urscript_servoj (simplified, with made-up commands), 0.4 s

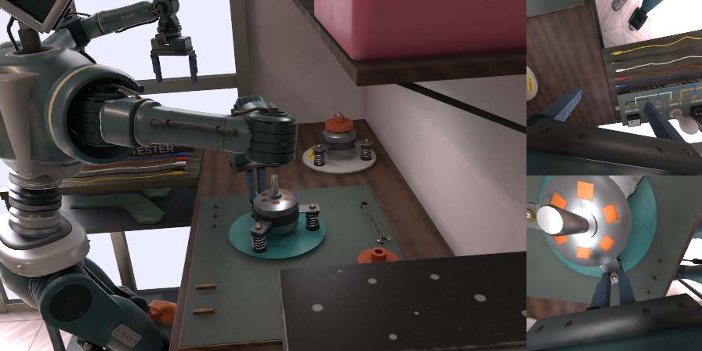R joints 80 59 -94 119 -100 82 168, 385 -237 890, 0 0 -100, -95 31 0, 14. L joints 102 43 -86 96 -80 102 -100, 474 204 1082, 0 0 -100, -45 89 0, 110. Torso joints 399. Base. Camera -297 -1071 1455, 58 69 -44, 74 -67 -6
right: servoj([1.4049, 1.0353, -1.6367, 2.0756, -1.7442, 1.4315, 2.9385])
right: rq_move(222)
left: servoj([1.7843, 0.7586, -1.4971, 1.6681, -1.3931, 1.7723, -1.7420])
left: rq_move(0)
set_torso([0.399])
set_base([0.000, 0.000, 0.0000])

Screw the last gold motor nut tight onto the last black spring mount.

right: servoj([1.4346, 1.0376, -1.6724, 2.0822, -1.7433, 1.4122, 2.5340])
right: rq_move(187)
set_base([0.000, 0.000, 0.0003])
